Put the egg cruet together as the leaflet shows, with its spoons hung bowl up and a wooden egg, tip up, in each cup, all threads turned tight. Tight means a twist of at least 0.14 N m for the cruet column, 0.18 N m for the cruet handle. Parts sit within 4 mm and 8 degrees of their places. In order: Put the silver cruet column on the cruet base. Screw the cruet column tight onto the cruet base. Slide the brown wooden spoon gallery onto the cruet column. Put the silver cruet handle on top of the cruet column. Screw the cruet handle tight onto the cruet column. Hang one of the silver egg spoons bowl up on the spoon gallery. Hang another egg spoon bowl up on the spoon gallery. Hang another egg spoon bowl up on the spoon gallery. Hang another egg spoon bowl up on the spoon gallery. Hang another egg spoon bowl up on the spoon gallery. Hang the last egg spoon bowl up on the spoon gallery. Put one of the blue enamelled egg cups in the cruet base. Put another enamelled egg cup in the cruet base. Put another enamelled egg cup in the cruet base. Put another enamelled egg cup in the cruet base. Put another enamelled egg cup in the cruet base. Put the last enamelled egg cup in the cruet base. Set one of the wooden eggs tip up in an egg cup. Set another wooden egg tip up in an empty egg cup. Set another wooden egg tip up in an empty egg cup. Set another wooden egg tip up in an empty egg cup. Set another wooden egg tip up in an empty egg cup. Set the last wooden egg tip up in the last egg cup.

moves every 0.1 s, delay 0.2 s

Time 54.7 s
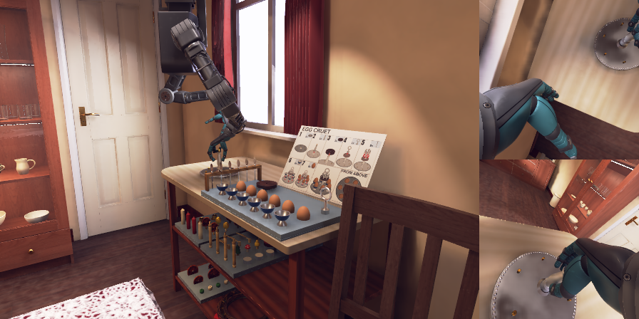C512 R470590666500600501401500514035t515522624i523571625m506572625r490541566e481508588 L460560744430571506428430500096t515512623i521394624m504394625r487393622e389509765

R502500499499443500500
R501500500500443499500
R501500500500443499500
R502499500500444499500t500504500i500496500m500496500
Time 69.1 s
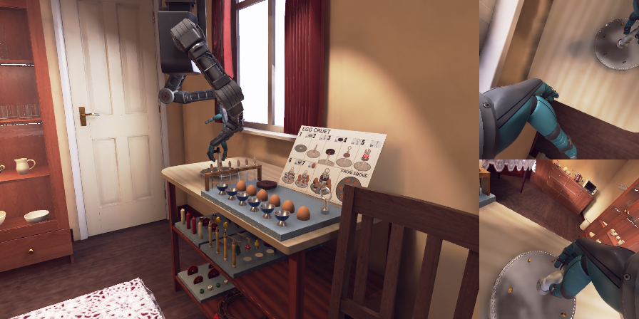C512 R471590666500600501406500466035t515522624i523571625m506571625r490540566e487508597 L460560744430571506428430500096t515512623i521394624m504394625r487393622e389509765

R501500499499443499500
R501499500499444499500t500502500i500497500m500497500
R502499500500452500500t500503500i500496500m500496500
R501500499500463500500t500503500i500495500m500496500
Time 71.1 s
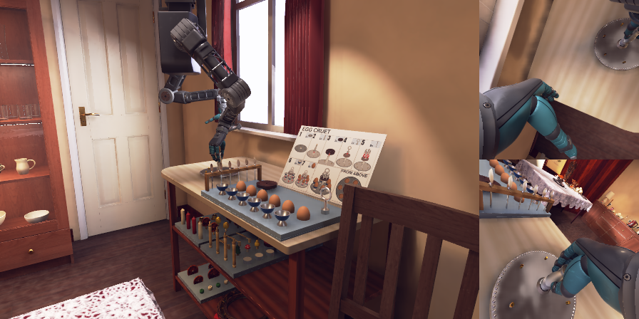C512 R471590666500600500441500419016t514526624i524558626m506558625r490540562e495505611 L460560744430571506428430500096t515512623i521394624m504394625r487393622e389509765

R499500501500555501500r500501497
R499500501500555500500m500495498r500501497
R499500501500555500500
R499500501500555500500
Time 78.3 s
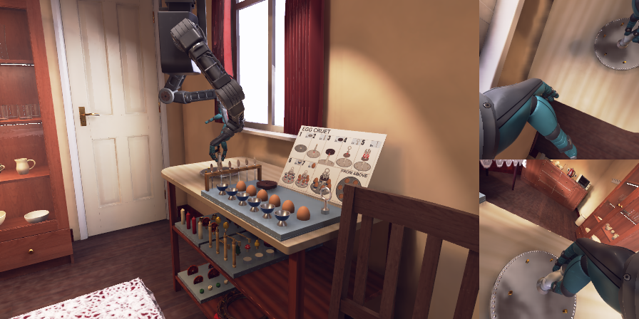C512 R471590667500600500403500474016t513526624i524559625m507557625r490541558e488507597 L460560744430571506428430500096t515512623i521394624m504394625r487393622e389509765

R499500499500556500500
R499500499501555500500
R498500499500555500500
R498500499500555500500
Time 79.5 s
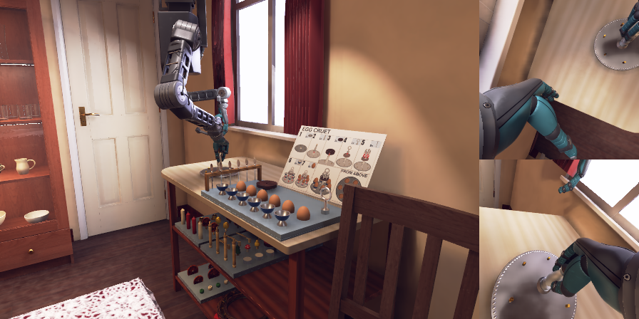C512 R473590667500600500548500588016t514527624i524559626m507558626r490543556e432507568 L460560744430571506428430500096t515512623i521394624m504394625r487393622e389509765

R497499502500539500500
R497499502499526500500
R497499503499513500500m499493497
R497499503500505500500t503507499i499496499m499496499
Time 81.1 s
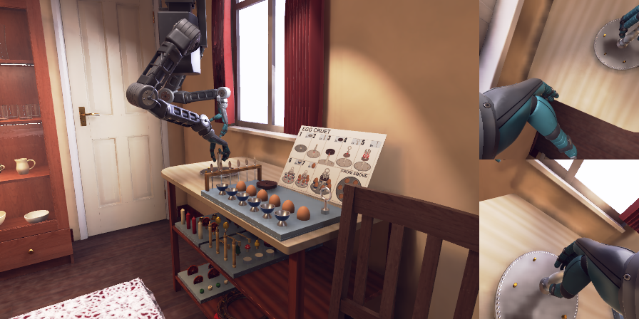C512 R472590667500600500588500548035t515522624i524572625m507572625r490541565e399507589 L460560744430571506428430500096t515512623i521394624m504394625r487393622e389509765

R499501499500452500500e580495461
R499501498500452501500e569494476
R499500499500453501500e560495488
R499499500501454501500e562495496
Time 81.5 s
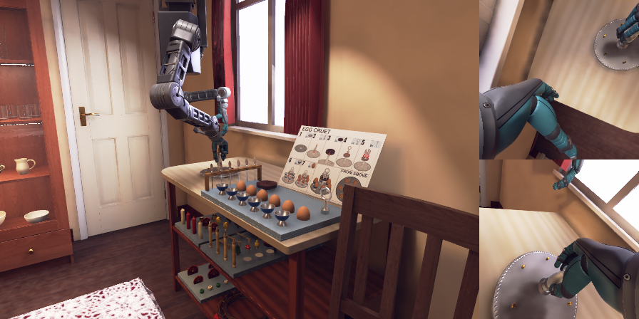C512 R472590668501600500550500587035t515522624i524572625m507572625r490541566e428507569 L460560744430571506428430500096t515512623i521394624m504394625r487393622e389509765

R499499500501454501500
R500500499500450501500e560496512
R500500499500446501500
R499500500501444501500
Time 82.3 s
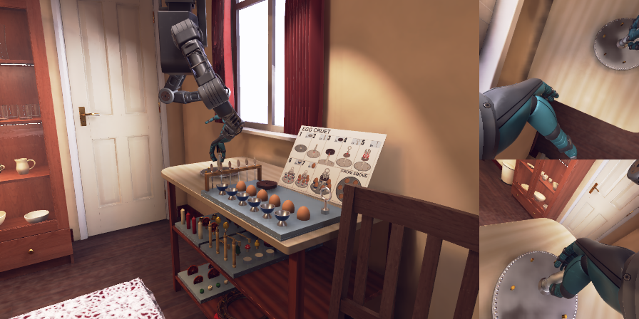C512 R471591667501600501420500560035t515522624i524572625m507572625r490541566e472506576 L460560744430571506428430500096t515512623i521394624m504394625r487393622e389508765

R500500498499442500500
R501499499499442500500
R501499500499443500500
R502500499500443500500
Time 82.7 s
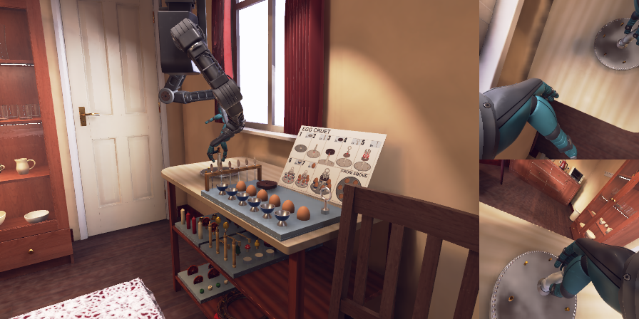C512 R470590666500600501404500473035t515522624i524572625m507572625r490541566e486507593 L460560744430571506428430500096t515512623i521394624m504394625r487393622e389508765

R502500500500443500500
R502499500500443499500
R501499500500445499500t500504500i500496500m500495500
R501500500499453499500t500505500i500495500
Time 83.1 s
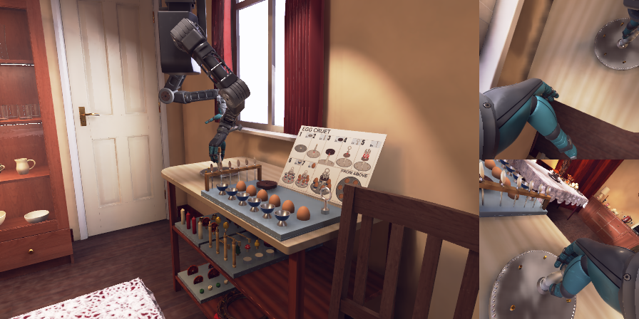C512 R471590666500600501453501412035t515522624i524572625m507572625r490541566e494506610 L460560744430571506428430500096t515512623i521394624m504394625r487393622e389508765

R501500500499464500500i500495500m500495500
R501500500500479500500t500499500i500495500m500495500
Ri500495500m500495500
R500500500i500495500m500495500
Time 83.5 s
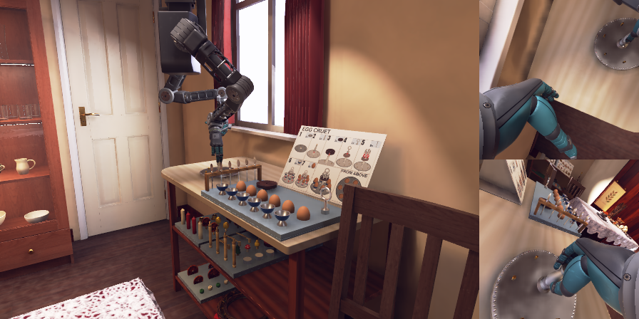C512 R471590666500600500509500400026t515526624i524567625m507567625r490541566e499502620 L460560744430571506428430500096t515512623i521394624m504394625r487393622e389508765

Ri500495500m500495500
Ri500495500m500495500
Ri500497500m500495500
Rt500501500i500499500m500499500
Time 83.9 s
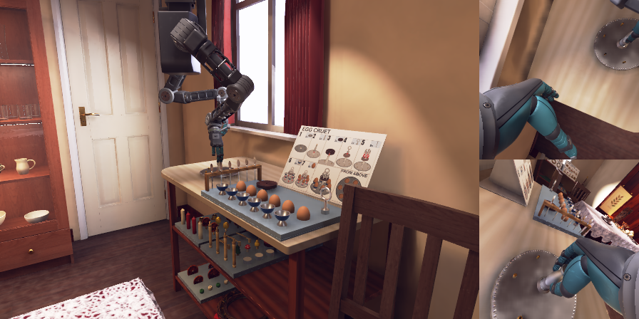C512 R472590666500600500516500401021t515524624i524561626m507560625r490541566e499501621 L460560744430571506428430500096t515512623i521394624m504394625r487393622e389508765

R500500501500501500500t501507499i499497499m499498499
R499500501500511500500t501515497i498493498m499494497r500500497
R499500501500524500500t502521494i498489496m499491495
R498500500500539500500t502519495m500490495r500500497
R498500500500550500500t502519494i498487495m500489495r500500497
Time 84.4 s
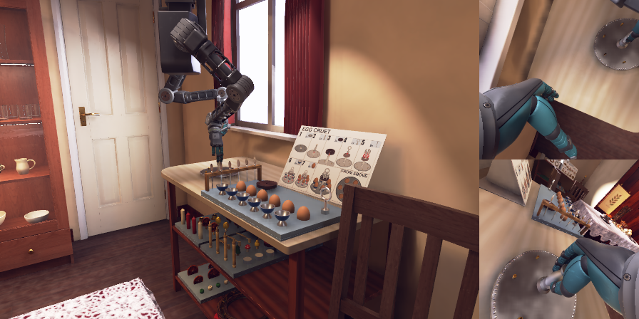C512 R472590666500600500510500401017t515527624i524559626m506558626r490541565e499502621 L460560744430571506428430500096t515512623i521394624m504394625r487393622e389508765

R498500500500555501500
R498500501500556501500t502520494i497488496r500500497e488507467
R499500501500555500500r500501497
R499500501500555500500
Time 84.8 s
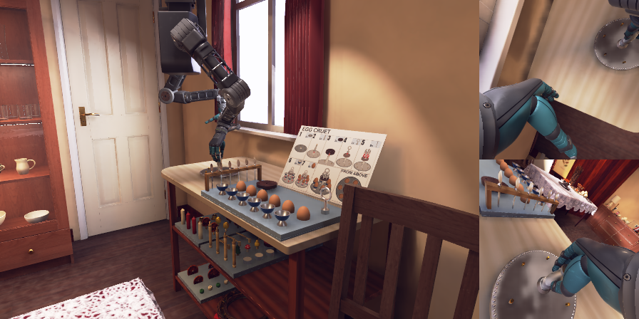C512 R471590666500600500447500415016t514527624i524558625m507558625r490541561e494506611 L460560744430571506428430500096t515512623i521394624m504394625r487393622e389508765

R499501501500556500500t503521494i498489496r500501498
R499501501500556500500
R499500501500556500500r500501498
R499500501500556500500
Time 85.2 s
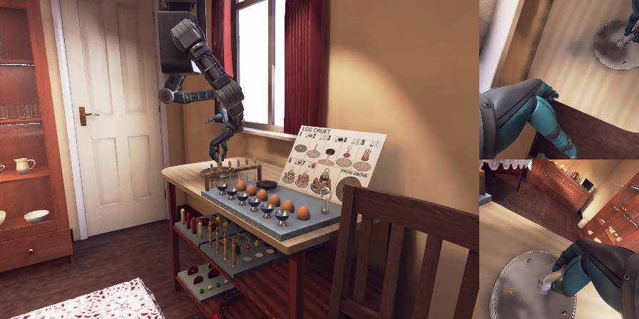C512 R471590667500600500405500470016t514527624i524558626m507557625r490542558e486508595 L460560744430571506428430500096t515512623i521394624m504394625r487393622e389509765

R499501500500555500500
R499501500500555500500
R499500500500556500500t505521494
R499500500500556500500
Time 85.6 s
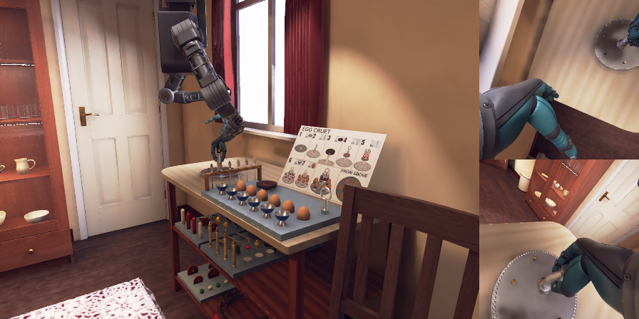C512 R471590667500600500418500557016t513527624i524557626m507557625r490543556e473507578 L460560744430571506428430500096t515512623i521394624m504394625r487393622e389509765

R499500500501552500500
R498500500501548500500
R498500501500543499500
R498500501500537499500
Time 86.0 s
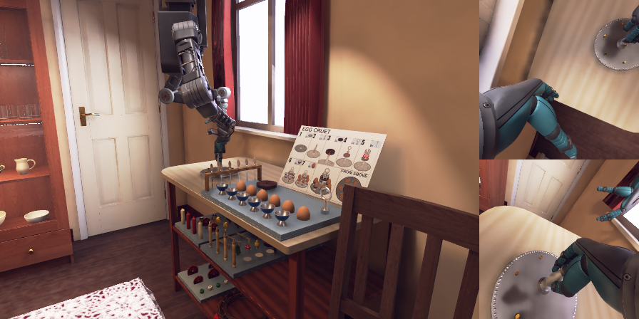C512 R472590667499600500483500598016t513527624i524557626m507558626r490543556e455505567 L460560744430571506428430500096t515512623i521394624m504394625r487393622e389509765

R497500500500526500500t506521494
R497500500500513500500
hold
R497500501
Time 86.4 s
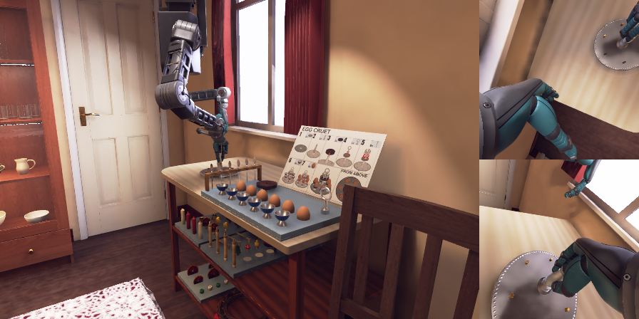C512 R472590667500600501534499594015t512527624i524557626m507558626r490543556e432507568 L460560744430571506428430500096t515512623i521394624m504394625r487393622e389509765

Rt508520494m498488494
R497500501499504500500
R498500501499511500500
R498499502500517500500
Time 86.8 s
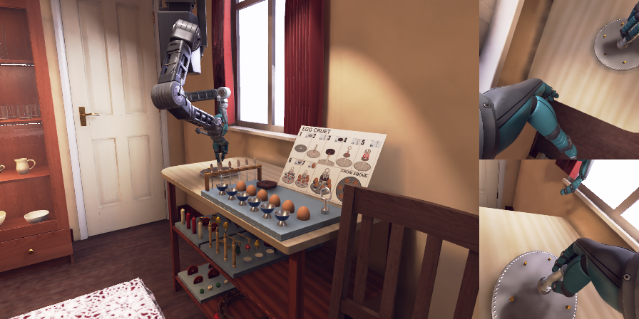C512 R472590667500600501538499593015t513527624i524557626m507558626r490543556e429507569 L460560744430571506428430500096t515512623i521394624m504394625r487393622e389509765

R498499501500520500500
R498500501499516500500t510520494i497489495m501489495
R498500502499508500500
hold
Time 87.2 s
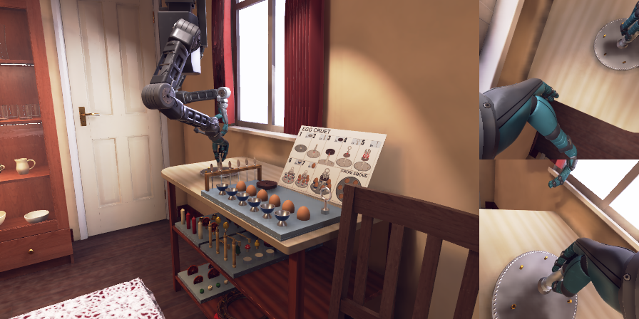C512 R472590667500600501557499582015t512528624i525558626m505557625r490543556e417507574 L460560744430571506428430500096t515512623i521394624m504394625r487393622e389509765

hold
R496500502500500500500
hold
Rt511521494i497488496
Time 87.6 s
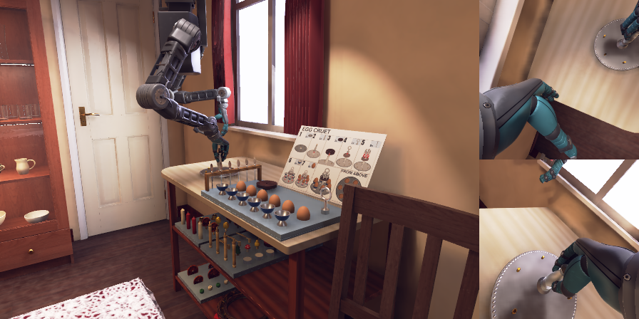C512 R473590667500600500563500578015t512528624i524558625m507557625r490543556e413507577 L460560744430571506428430500096t515512623i521394624m504394625r487393622e389509765

R497500503500506500500
R497499503500517500500
R497500502499520500500
Rt512521493
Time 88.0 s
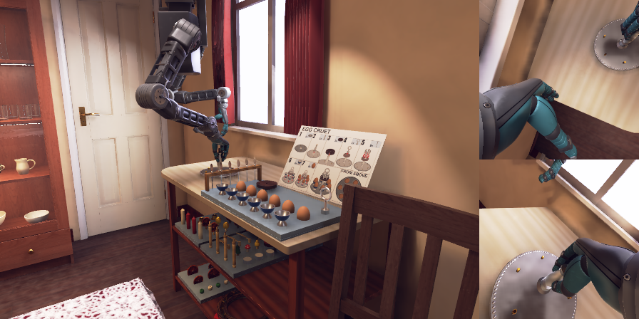C512 R473590667500600501565499576015t513528624i524558626m507557626r490543556e411507578 L460560743430571506428430500096t515512623i521394624m504394625r487393622e389509765

R497500502
hold
hold
R497500502500502501500t507511498i499494498m499494497
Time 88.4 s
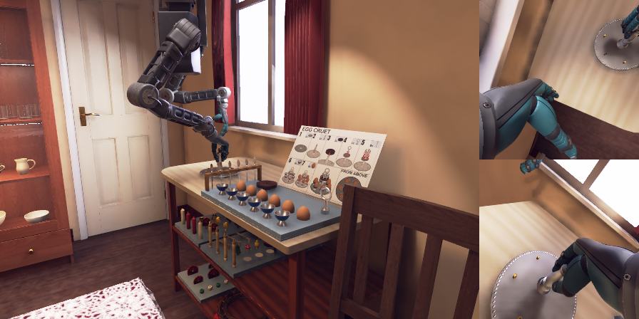C512 R473590667501600500577499563015t511528624i524557626m507558626r490543556e400506587 L460560744430571506428430500096t515512623i521394624m504394625r487393622e389509765

R497500502500503501500t500500501i500499500m500499500
Rt500498500i500502500m500502500
R497500502499501500500t501496500i500504500m500504500
Rt502491499i500513499m500514499r500499502
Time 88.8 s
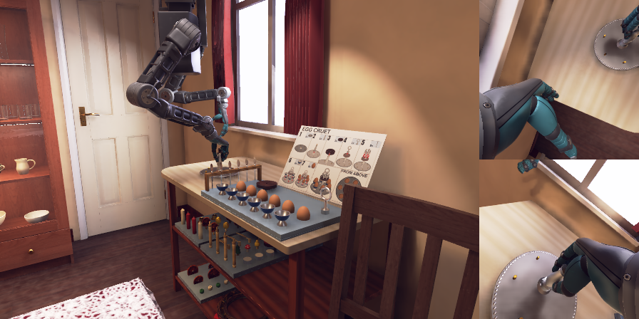C512 R473590667500600501579499561017t510526625i524558626m507559626r490543556e399506588 L460560744430571506428430500096t515512623i521394624m504394625r487393622e389509765

Rt503488500i500519499m500519499r500499505
Rt503494500i499514500r500498507
Ri499506500m500506500r500498506
R500500500t501501500m499499500r500499505
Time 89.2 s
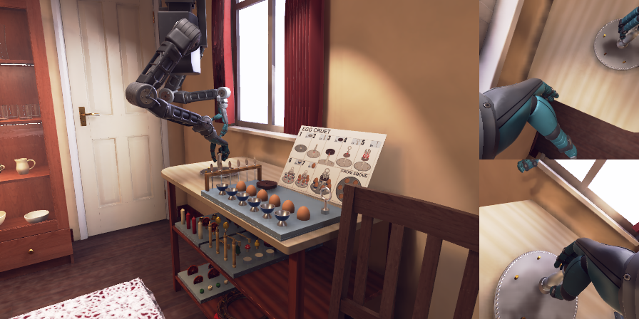C512 R472590667500600500579500561043t513517624i524574625m507575625r490542559e398506589 L460560744430571506428430500096t515512623i521394624m504394625r487393622e389509765

Rt501501500i500499500
hold
Rr500500501
hold
hold
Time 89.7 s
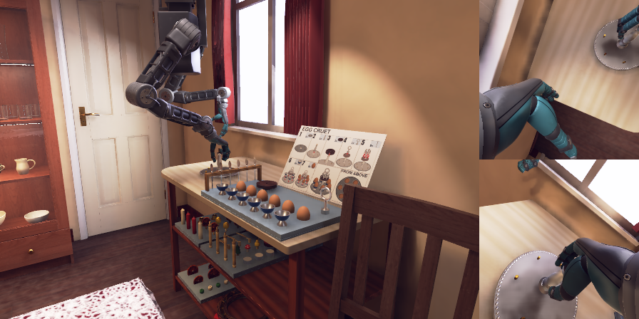C512 R472590667500600500579500561044t515517624i523576625m506577625r490540566e398506589 L460560744430571506428430500096t515512623i521394624m504394625r487393622e389509765

R500494500t500488500i500512500m500512500
R500486500t500476500i500524500m500524500
R500473499t500473499i500527499m500527500
R501463498500498500500
R506462492500493500500
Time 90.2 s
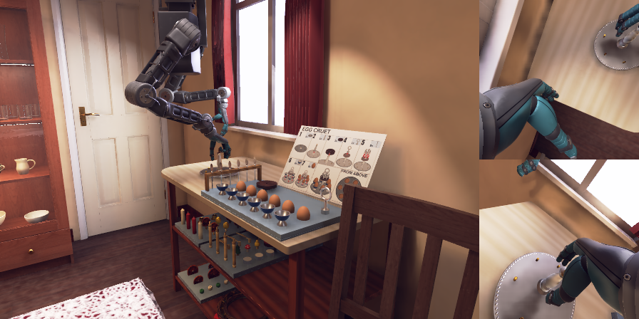C512 R472587667500600500579500561079t515500625i524595626m506594626r490540566e398505588 L460560744430571506428430500096t515512623i521394624m504394625r487393622e389509765

R511468484500489500500
R520479472500485500500
R525489463500483500500
R530496457500481500500
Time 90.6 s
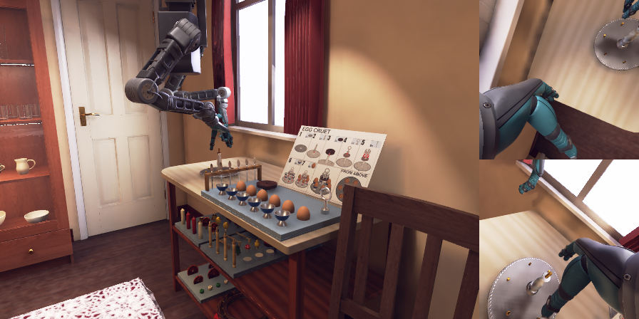C512 R474573664500600500574500568096t515488623i524606624m506606625r490540566e402502578 L460560744430571506428430500096t515512623i521394624m504394625r487393622e389509765

R530498456500481501500
R531498455500481501500
R530498456501481501500
R529499457500482501500
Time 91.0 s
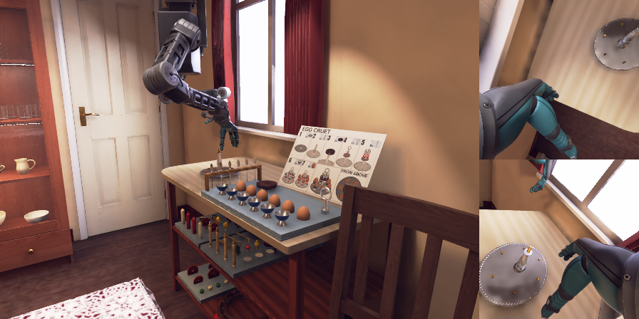C512 R486570645500600500550500586096t515488623i524606624m506606625r490540566e427491554 L460560744430571506428430500096t515512623i521394624m504394625r487393622e389509765

R528499459500484500500
R527498461500484500500
R527498460500484501500
R527499459500483501500
